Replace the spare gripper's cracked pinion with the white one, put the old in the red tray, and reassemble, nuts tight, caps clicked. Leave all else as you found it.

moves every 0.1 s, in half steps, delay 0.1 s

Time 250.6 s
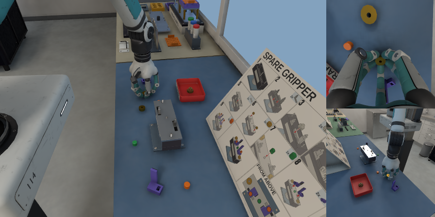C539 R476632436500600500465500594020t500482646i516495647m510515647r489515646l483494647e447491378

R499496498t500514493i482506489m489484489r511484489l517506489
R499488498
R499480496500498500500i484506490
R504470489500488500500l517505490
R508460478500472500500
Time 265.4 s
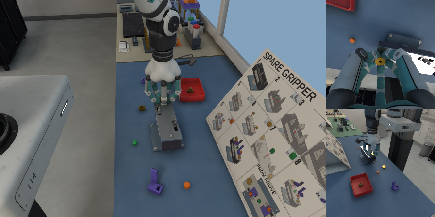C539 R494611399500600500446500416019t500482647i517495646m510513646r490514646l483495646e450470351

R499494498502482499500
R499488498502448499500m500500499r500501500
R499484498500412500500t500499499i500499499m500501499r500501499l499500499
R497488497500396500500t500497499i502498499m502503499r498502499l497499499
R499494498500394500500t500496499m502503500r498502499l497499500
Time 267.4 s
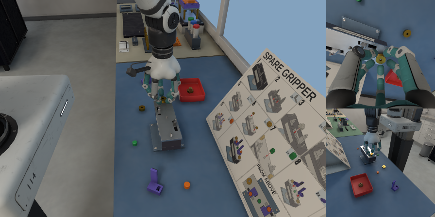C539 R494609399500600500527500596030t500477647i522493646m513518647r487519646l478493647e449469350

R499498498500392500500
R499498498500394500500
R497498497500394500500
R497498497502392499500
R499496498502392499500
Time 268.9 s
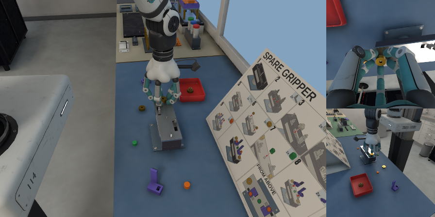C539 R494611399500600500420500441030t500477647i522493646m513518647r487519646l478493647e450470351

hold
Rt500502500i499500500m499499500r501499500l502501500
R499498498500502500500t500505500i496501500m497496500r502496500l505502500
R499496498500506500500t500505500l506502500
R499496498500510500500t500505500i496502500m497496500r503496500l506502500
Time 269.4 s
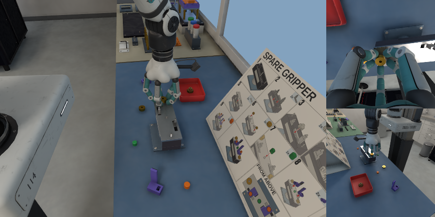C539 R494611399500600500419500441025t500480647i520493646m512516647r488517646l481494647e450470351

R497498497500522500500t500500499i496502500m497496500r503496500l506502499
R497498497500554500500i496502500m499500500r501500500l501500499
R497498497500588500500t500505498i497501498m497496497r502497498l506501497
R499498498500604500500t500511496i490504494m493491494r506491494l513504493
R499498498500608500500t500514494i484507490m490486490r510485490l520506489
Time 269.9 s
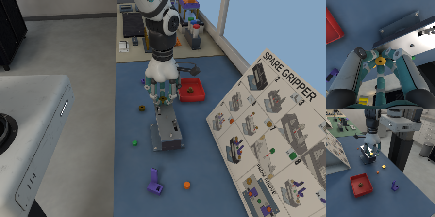C539 R494611399500600500401500486021t500481647i517493647m510514647r489515647l483495647e450470351

R497498497500608500500t500514493i483507489m489485489r510484489l521505488
R497498497500608500500l520504488
R497498497500608500500l520503488
R497498497500608500500i485508490
R497498497500608500500
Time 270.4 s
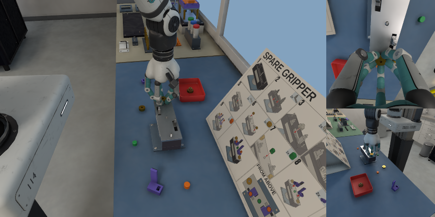C539 R494611399500600500435500576019t500483647i516493646m510514646r490515646l484496647e450470351

R497498497500608500500
R497498497500606500500
R496498498500606500500
R496498498500608500500
R497498497500608500500
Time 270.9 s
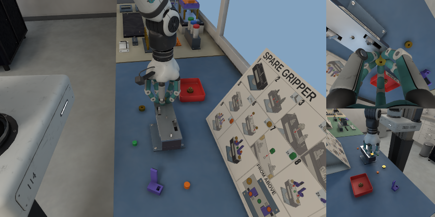C539 R494612399500600500528500596019t500483646i516494646m510514646r490515646l484496647e450470351

R497498497500608500500i485508490r509484489l520502488
R499498498500608500500
R499498498502608499500
R499498498502608499500
R499498498502608499500
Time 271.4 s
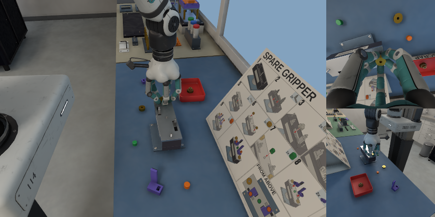C539 R494612399500600500596500529019t500483647i516494646m510514646r490514646l484496647e450470351

R499498498500608500500
R499498498500608500500
R499498498502608499500
R497498497502606499500i485509490l520502488
R497498497502606499500
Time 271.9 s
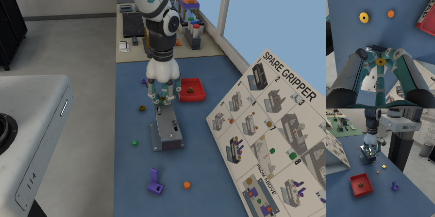C539 R494612399500600500576500435019t500483647i516494646m510514646r490514646l484496647e450470351

R499498498500608500500
R499498498500608500500
R497498497500608500500
R497498497502608499500
R497498497500608500500
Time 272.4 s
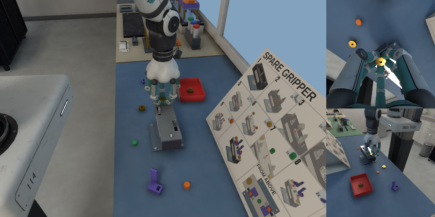C539 R494612399500600500488500401019t500483647i516494646m510514646r489514646l484495647e450470351

R497498497500580500500
R497498497500538500500
hold
hold
R497498497500496500500t500509495i489507493m492489493r507489493l515502492
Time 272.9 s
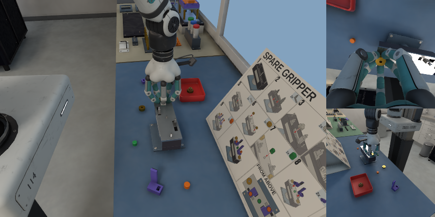C539 R494612399500600500444500417019t500483647i516494646m510514646r489514646l484495647e450470351

R497496497500494500500t500503499i497502498m498497498r502497498l504501498
R497496497500492500500t500499500i501500500m501500500r500501500l499500500
R499494498500482500500m501500500
R499488498499448498500m501500500r500500499
R499484498499412498500t500500499i500500499m501501499r499500499l500500499
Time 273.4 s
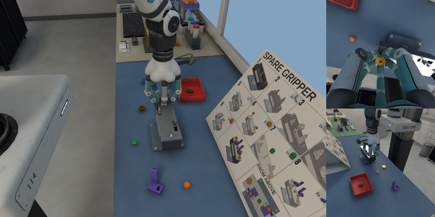C539 R494611399500600500455500411023t500480647i518494646m511515647r489516646l482495648e449470350

R497488497500396500500t500498499i503499500m502503499r498502500l498499499
R499494498500394500500t500495499i505498500m503504499r497504500l495498499
R499496498500394500500t500496500m502503501r498503501
R499498498500392500500l497499500
R499498498500392500500i500500501
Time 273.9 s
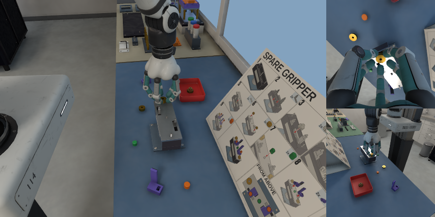C539 R494609399500600500547500412031t500476646i522492646m514519646r486518646l478493646e449469350

R499498498500392500500
R499498498500394500500
R499498498500394500500
R499498498500392500500
R499498498500392500500
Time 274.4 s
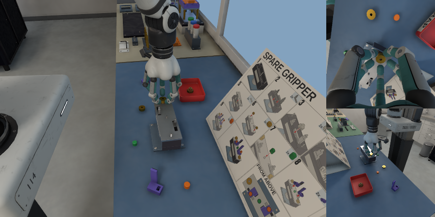C539 R494609399500600500600500491032t500476647i522492647m514519647r486519647l477493646e449469350

R497498497500394500500
R497498497500394500500
R499498498500392500500
R499498498500392500500
R499498498500394500500
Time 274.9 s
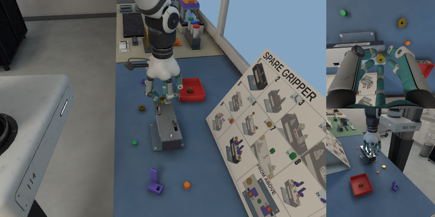C539 R494609399500600500562500579032t500476647i522492647m514519647r486519647l477493646e449469350

R497498497500394500500
R497498497500392500500
R499498498499392498500
R499498498499394498500
R499498498500394500500
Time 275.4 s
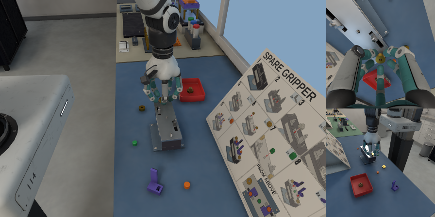C539 R494609399500600500468500595032t500476647i522492647m514519647r486519647l477493646e449469350

R499498498500392500500
R499498498500392500500
R497498497500394500500
R497498497500394500500
R499498498500392500500
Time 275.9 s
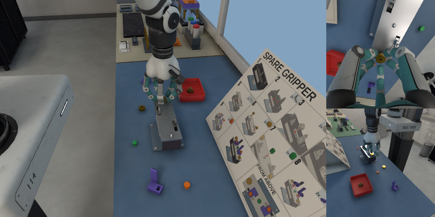C539 R494610399500600500403500526032t500476647i522492647m514519647r486519647l477493647e449469350

R499498498500394500500
R499506498500402500500
R497514497500416500500
R497510497500450500500
R497502497502482499500
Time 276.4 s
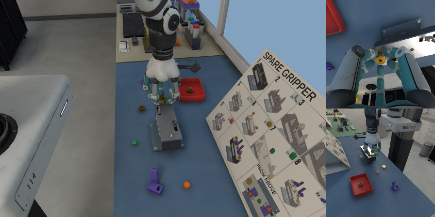C539 R494612399500600499418500443032t500476647i522492647m514519647r486519647l477493646e450470351

hold
hold
R499498498500502500500t500502500i498501500m499498500r501499500l501500500
R499498498500506500500t500505500i495502500m497495500r503496500l505501500
R499498498500510500500t500505500i495502500m497495500
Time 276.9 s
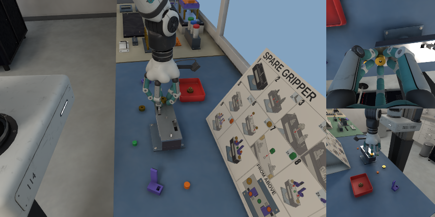C539 R494612399500600500419500441030t500477647i521493647m513518647r486518647l478493647e450470351

R499498498500522500500t500505500i494502500m496495500r504496500l505502500
R499498498500554500500t500505500i494502499m496495499r504496500l505502500
R497498497500588500500t500500499i499500499m499499499r504496500l505502500
R497498497500604500500t500505497i493503496m494493495r504494496l506502496
R497500497500608500500t500510495i486505492m490487491r507489492l513504492
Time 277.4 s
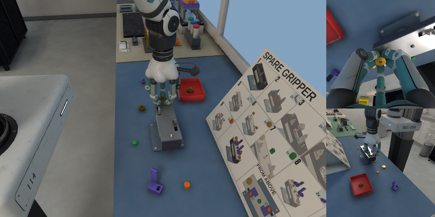C539 R494611399500600500401500487021t500481647i517494648m512515648r490515648l483494648e450470351

R499500498500608500500t500514493i480507488m487483488r510484488l518505488
R499498498500608500500i482507489r510485489
R499498498500608500500t500513493
R497498497502608499500i482506489l516506490
R497498497502608499500
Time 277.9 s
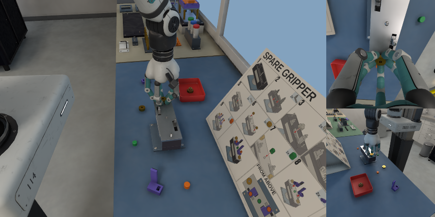C539 R494612399500600500435500576019t500482646i516495647m511514647r490514646l484494646e450470351

R497498497500608500500
R499498498500608500500
R499498498500608500500
R497498497500606500500
R497498497500606500500
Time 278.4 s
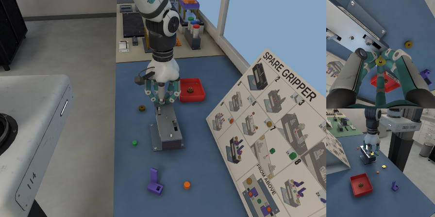C539 R494612399500600500528500596019t500483646i516495647m511514647r490514646l484494646e450470351

R497498497500608500500
R497498497502608499500
R497498497502608499500
R497498497500608500500
R497498497500608500500
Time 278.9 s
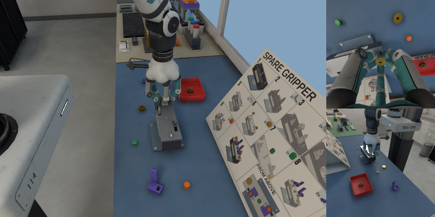C539 R494612399500600500596500529019t500483646i516495647m512512647r490514646l484494646e450470351

R499498498500608500500i482505489m485487489r510484489
R497498497500608500500
R497498497500608500500
R497498497500608500500
R497498497500608500500
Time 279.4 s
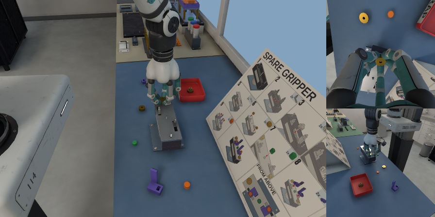C539 R494612399500600500576500435018t500483646i516495647m512512647r490514646l484494646e450470351

R497498497500608500500
R497498497500608500500i482504490m484488490
R497498497500608500500
R497498497500608500500
R497498497500606500500
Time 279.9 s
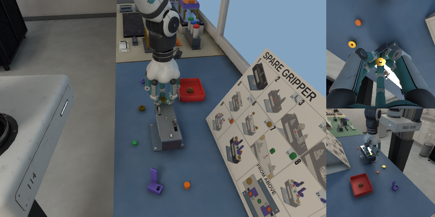C539 R494612399500600500487500401018t500483646i516495647m511512647r489514646l484494646e450470351

R496498498500580500500
R496498498500538500500
hold
Ri482503490m484489490l517508490
Rt500512493i483503490m486488490r511486489l516507490
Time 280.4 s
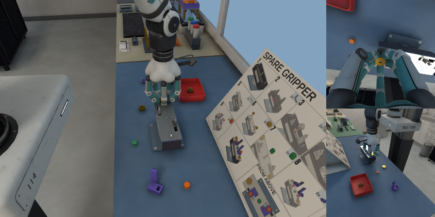C539 R494612399500600499444500417018t500483646i516495647m511512647r489513646l483494646e450470351

Rt500506497i492502496m493495496r506493496l508504496
R496498498501496502500t500499500i500501500m500499500r500499500l501500500
R496496498501492502500i501500500m500501500r499500500l499500500
R497496497500486500500m500501500r499501500
R499492498502460499500t500500499i500500499m500501499l499500499
R499486498502424499500t500499499i501499499r499501499l499500499
R499484498500402500500t500495499i504498499m503504499r498504499l496499499
